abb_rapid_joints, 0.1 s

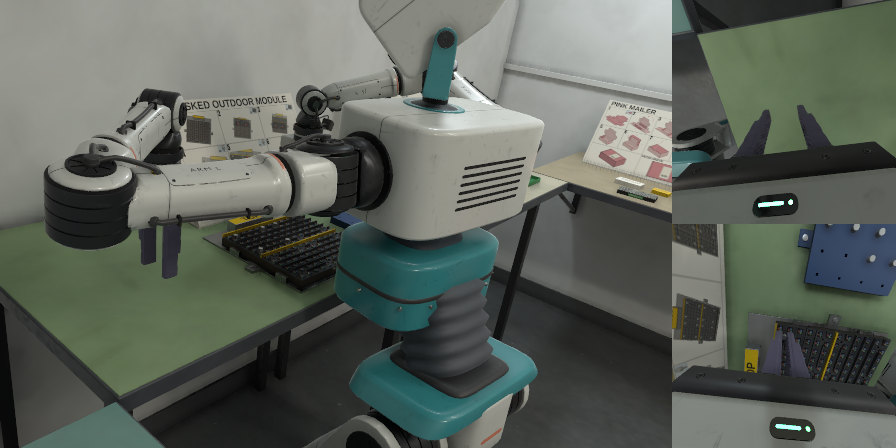R joints 108 22 -114 92 -73 73 -34, 476 -88 56, 0 0 -100, -99 -14 0, 8. L joints 83 90 -74 133 96 -96 -38, 300 360 91, 0 0 -100, 99 14 0, 50. Torso joints 287. Base. Camera -501 755 551, 66 -65 -38, -66 -74 13
T_ROB_R: MoveAbsJ [108.5,21.7,-114.3,91.9,-72.7,73.0,-34.3], vmax, fine, tool0;
T_ROB_R: g_MoveTo 8.0;
T_ROB_L: MoveAbsJ [82.5,90.0,-73.9,133.3,95.8,-96.2,-38.3], vmax, fine, tool0;
T_ROB_L: g_MoveTo 49.9;
Set_torso [286.9];
Set_base [0.0,0.0,0.0];

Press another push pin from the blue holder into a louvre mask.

T_ROB_R: MoveAbsJ [108.0,21.7,-114.5,91.9,-73.1,72.5,-34.2], vmax, fine, tool0;
T_ROB_R: g_MoveTo 0.0;
